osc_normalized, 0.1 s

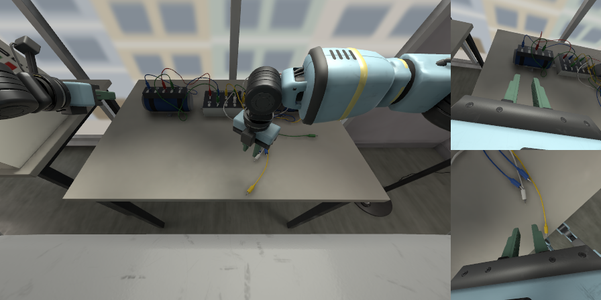R 463 -80 921, 3 -2 -100, -61 -79 0, 25. L 566 345 1046, 81 -8 -58, -9 -100 0, 25. Base. Head 0 54. Camera 186 0 1303, 59 0 -81, 0 -100 0

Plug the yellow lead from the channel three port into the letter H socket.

[-0.087, -0.039, -0.066, 0.050, 0.059, -0.090, 0.55, 0.000, 0.000, 0.000, 0.000, 0.000, 0.000, 0.54, 0.000, 0.000, 0.000, 0.000, 0.000]
